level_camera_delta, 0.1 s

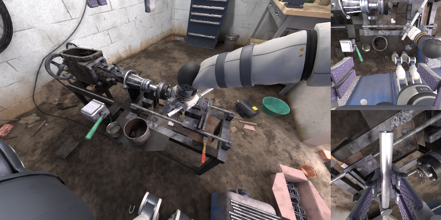R 72 383 316, 4 94 34, -59 -25 77, 16. L -89 49 306, 0 100 0, 90 0 -43, 120. Camera 599, 0 78 62, 100 0 0

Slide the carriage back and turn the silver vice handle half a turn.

R511502496500500500484 L500500500
